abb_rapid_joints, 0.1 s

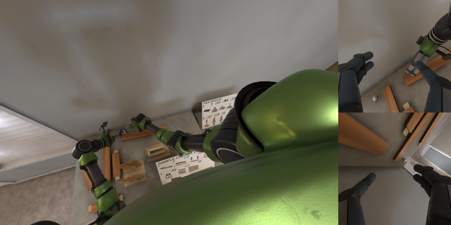R joints -23 18 57 0 -44 -82, 595 91 147, 19 77 -61, -51 61 61, 80, tips 0 -49 146, 12 48 147, -12 48 147. L joints 9 -6 109 47 -92 11, 556 144 319, 79 -38 -48, -60 -65 -47, 90, tips 0 54 146, 12 -53 147, -12 -53 147. Torso joints 816. Base. Camera 94 -32 1047, 45 -25 -86, -48 -88 0
T_ROB_R: MoveAbsJ [-22.8,18.0,57.0,0.1,-44.3,-81.8], vmax, fine, tool0;
T_ROB_R: g_MoveTo 79.6;
T_ROB_R: Set_thumb [0.0,-48.9,145.7];
T_ROB_R: Set_index [11.5,47.8,146.9];
T_ROB_R: Set_middle [-11.5,47.8,146.9];
T_ROB_L: MoveAbsJ [8.7,-5.5,108.5,46.9,-92.4,11.4], vmax, fine, tool0;
T_ROB_L: g_MoveTo 90.1;
T_ROB_L: Set_thumb [0.0,54.3,145.9];
T_ROB_L: Set_index [11.5,-52.9,146.9];
T_ROB_L: Set_middle [-11.5,-52.9,146.9];
Set_torso [816.1];
Set_base [0.0,0.0,0.0];

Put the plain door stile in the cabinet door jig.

T_ROB_R: MoveAbsJ [-21.8,14.0,61.5,-9.0,-42.3,-95.3], vmax, fine, tool0;
T_ROB_R: g_MoveTo 79.9;
T_ROB_R: Set_thumb [0.0,-48.7,146.0];
T_ROB_R: Set_index [11.5,48.1,146.9];
T_ROB_R: Set_middle [-11.5,48.1,146.9];
T_ROB_L: MoveAbsJ [11.9,-6.8,97.3,65.0,-84.7,-11.0], vmax, fine, tool0;
T_ROB_L: g_MoveTo 71.0;
T_ROB_L: Set_thumb [0.0,43.3,145.9];
T_ROB_L: Set_index [11.5,-41.9,146.9];
T_ROB_L: Set_middle [-11.5,-41.9,146.9];
Set_base [-0.1,0.1,0.0];
